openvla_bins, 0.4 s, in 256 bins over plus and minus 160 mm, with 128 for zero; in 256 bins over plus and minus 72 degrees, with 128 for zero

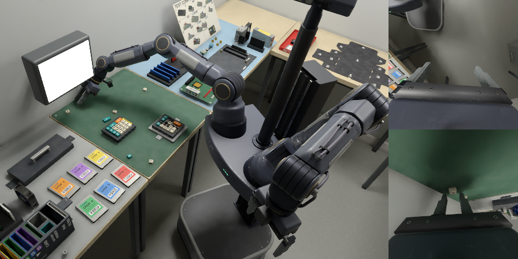R -562 -144 1493, -65 73 21, 55 64 -54, 30. L 174 249 763, -11 69 71, 42 68 -60, 110. Base. Camera 1054, 11 -69 -71

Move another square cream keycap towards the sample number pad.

127 133 133 128 128 128 69 128 128 128 128 128 128 255 128 128 128
